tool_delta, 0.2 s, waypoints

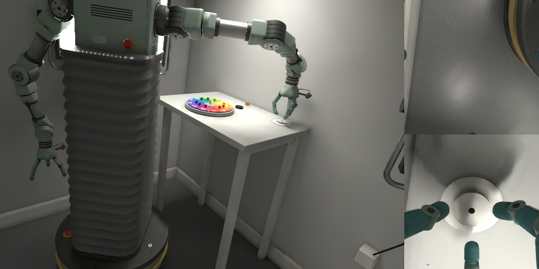R 454 380 1301, 0 100 0, -88 0 -48, 53, tips 0 -36 146, 30 17 147, -29 17 146. L -692 832 1253, 0 100 0, 100 0 -5, 142, tips 0 82 147, 71 -41 147, -71 -41 147. Base. Camera 1288, 5 38 92, 99 -13 0

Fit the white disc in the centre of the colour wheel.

R500501516500499500511t500495500i505503500m495503500 L500500500 B500500500
